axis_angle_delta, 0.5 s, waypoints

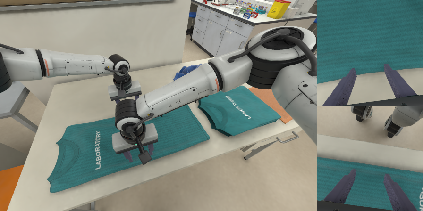R 323 71 877, 0 0 -100, -31 95 0, 70. L 543 143 877, 0 0 -100, -31 95 0, 70. Base. Head 0 49. Camera 148 0 1369, 66 0 -75, 0 -100 0

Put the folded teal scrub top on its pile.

right position: -0.1 -0.1 -3.1
left position: 0.0 0.0 -3.1
base: 0.0 0.0 0.0
